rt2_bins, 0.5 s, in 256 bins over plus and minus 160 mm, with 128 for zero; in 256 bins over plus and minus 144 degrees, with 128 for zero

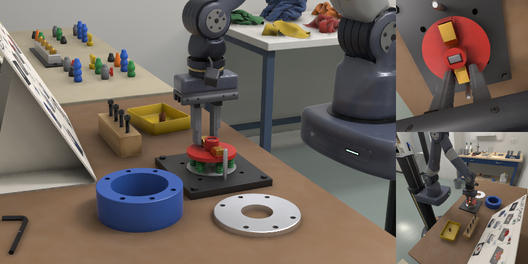R 445 -27 926, 0 0 -100, 99 -14 0, 24. Base. Camera 1043 947 1329, -48 -81 -33, -86 51 0

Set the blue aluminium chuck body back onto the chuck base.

0 141 136 153 128 128 128 190 128 128 128
